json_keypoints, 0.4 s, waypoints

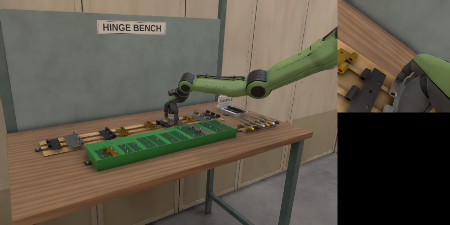R 572 -600 27, -1 -1 -100, 37 -93 0, 43, tips 15 7 124, 16 87 126, 6 44 68, -10 40 60. Base. Camera 759 589 431, -14 -95 -29, -99 14 2
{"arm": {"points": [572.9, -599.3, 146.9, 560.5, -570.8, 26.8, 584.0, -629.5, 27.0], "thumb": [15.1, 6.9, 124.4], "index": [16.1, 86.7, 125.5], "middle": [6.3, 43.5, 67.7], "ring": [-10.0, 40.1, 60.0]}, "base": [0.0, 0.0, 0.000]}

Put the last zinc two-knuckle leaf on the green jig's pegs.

{"arm": {"points": [574.2, -599.1, 155.7, 564.3, -577.4, 35.6, 582.5, -622.8, 35.8], "thumb": [18.1, 44.9, 117.3], "index": [18.4, 50.6, 118.9], "middle": [6.3, 43.5, 64.2], "ring": [-9.9, 41.1, 56.5]}}
